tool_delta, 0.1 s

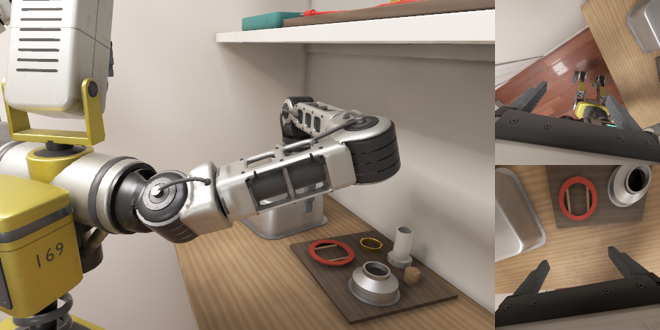R 114 347 769, -1 100 0, 42 0 -91, 110. L -402 71 930, 0 100 0, 91 0 -42, 110. Base. Camera 1388, 0 33 94, 100 -1 0

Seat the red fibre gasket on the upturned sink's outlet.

R499501499500500500500 L499500500500500500500 B522501548
